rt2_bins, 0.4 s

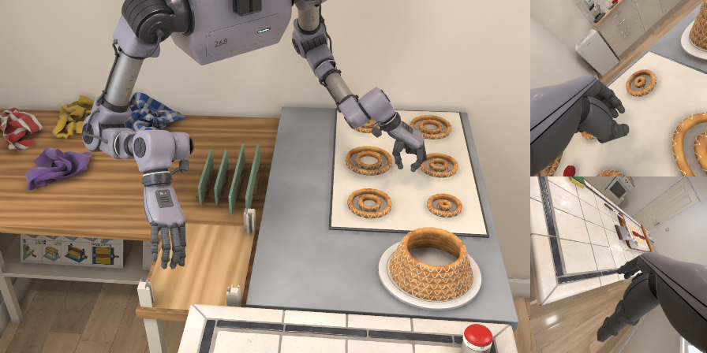R 361 -379 252, 0 -29 -96, 100 0 0, 96, tips 15 -12 123, 26 105 124, 5 106 125, -16 106 122, -40 102 103. L 257 431 90, 1 0 -100, -69 -72 -1, 20, tips 15 -29 125, 22 -65 126, 5 -64 125, -11 -40 66, -27 -37 59. Base. Camera 1443 -761 1253, -70 41 -59, 53 85 -3

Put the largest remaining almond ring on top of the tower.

0 128 128 128 128 128 128 0 128 128 128 128 128 128 128 128 128 128 128 128 128 128 128 62 156 116 127 128 141 202 128 128 128 128 128 128 128 128 128 128 128 128 128 128 128 128 128 128
